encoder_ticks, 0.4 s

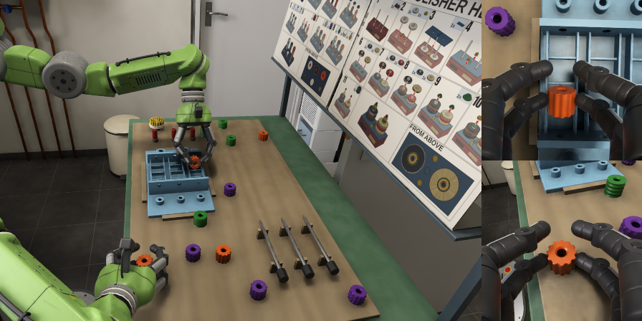R joints 46 -28 80 28 119 -148 37, 400 -241 47, 24 88 -41, 97 -26 0, 19, tips 18 -18 146, 18 17 146, -18 21 147, -18 -21 147. L joints -3 -4 70 38 73 -126 54, 541 55 73, 0 -46 -89, -100 0 0, 18, tips 18 18 146, 18 -16 145, -18 -21 146, -18 21 147. Torso joints 736. Base. Camera 424 -713 582, 25 80 -54, 97 -24 9
2566,1729,2961,2363,3398,366,2465,19,18,-18,146,18,17,146,-18,21,147,-18,-21,147,2011,2001,2844,2484,2873,613,2661,18,18,18,146,18,-16,145,-18,-21,146,-18,21,147,736,0,0,2048

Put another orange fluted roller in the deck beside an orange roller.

2565,1729,2960,2364,3396,368,2464,19,18,-19,146,18,17,146,-18,17,146,-18,-16,145,1963,2013,2841,2484,2791,609,2694,18,18,17,146,18,-16,145,-18,-16,145,-18,17,146,736,0,0,2048
